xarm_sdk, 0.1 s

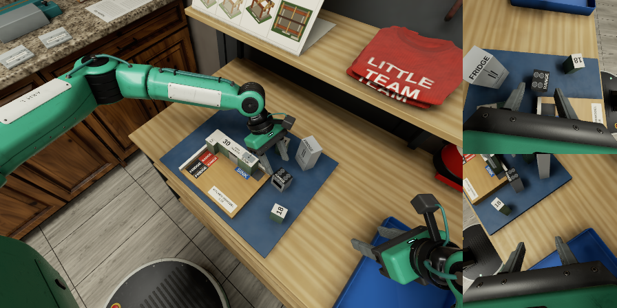R 602 -286 175, 19 41 -89, 91 -42 0, 58. L 650 -9 112, -5 -55 -83, -100 9 0, 57. Base. Camera 344 -158 691, 35 39 -85, 69 -72 -5
right.set_servo_cartesian([602.3, -285.8, 174.8, 179.9, -27.1, 65.1])
right.set_gripper_position(448)
left.set_servo_cartesian([649.6, -9.5, 111.8, -179.8, -33.8, -95.5])
left.set_gripper_position(437)
base.move(0.0, 0.0, 0.0)

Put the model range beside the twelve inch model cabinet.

right.set_servo_cartesian([602.5, -286.0, 174.5, 179.9, -27.1, 65.0])
left.set_servo_cartesian([648.9, -14.3, 102.8, -179.8, -33.7, -95.4])
base.move(-0.1, 0.0, 0.0)
